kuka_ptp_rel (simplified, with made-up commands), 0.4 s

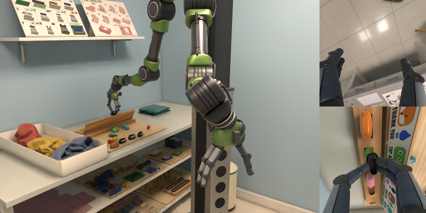R joints 69 13 70 14 -46 159, 286 -697 114, -1 2 -100, -59 81 2, 15, tips 0 -16 145, 12 17 146, -12 17 146. L joints 65 32 67 -39 -113 -76, 254 739 271, 0 0 -100, -100 0 0, 126, tips 0 75 145, 12 -74 147, -12 -74 147. Torso joints 815. Base. Camera 662 1355 632, -33 -92 -23, -94 34 -1

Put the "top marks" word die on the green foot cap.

R: PTP_REL {A1 -0.01, A2 1.12, A3 -2.54, A4 0.12, A5 1.39, A6 -0.06}
R: GRIP(0.7)
R: SET_thumb({thumb_x 0.0, thumb_y -1.1, thumb_z 0.6})
R: SET_index({index_x 0.0, index_y -1.3, index_z 0.2})
R: SET_middle({middle_x 0.0, middle_y -1.2, middle_z 0.2})
L: PTP_REL {A1 -0.01, A2 -0.05, A3 0.11, A4 -0.02, A5 -0.05, A6 -0.03}
